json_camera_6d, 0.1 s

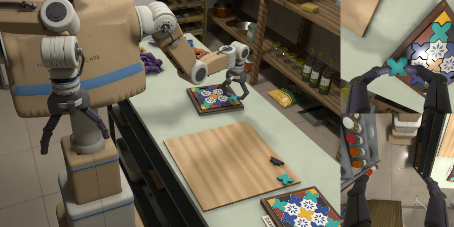R -225 66 952, 0 82 58, 92 -22 32, 126, tips 0 -74 146, 0 74 147. L 287 -69 1803, 0 82 57, -85 -30 43, 26, tips 0 23 130, 0 -20 131. Base. Camera 1843, 0 -82 -58
{"right": {"position": [-0.225, 0.066, 0.952], "rotation": [-0.390, -0.533, 0.751, 0.921, -0.223, 0.320], "gripper": 0.126, "thumb": [0.000, -0.074, 0.146], "index": [0.000, 0.074, 0.147]}, "left": {"position": [0.287, -0.069, 1.803], "rotation": [-0.523, 0.484, -0.701, -0.852, -0.297, 0.430], "gripper": 0.026, "thumb": [0.000, 0.023, 0.130], "index": [0.000, -0.020, 0.131]}, "base": [0.000, 0.000, 0.000]}

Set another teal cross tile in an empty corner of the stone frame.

{"right": {"position": [-0.225, 0.067, 0.952], "rotation": [-0.390, -0.532, 0.752, 0.921, -0.223, 0.320], "gripper": 0.126, "thumb": [0.000, -0.074, 0.146], "index": [0.000, 0.074, 0.147]}, "left": {"position": [0.284, -0.073, 1.827], "rotation": [-0.519, 0.493, -0.698, -0.855, -0.298, 0.425], "gripper": 0.012, "thumb": [0.000, 0.016, 0.128], "index": [0.000, -0.011, 0.127]}, "base": [0.000, 0.000, 0.000]}
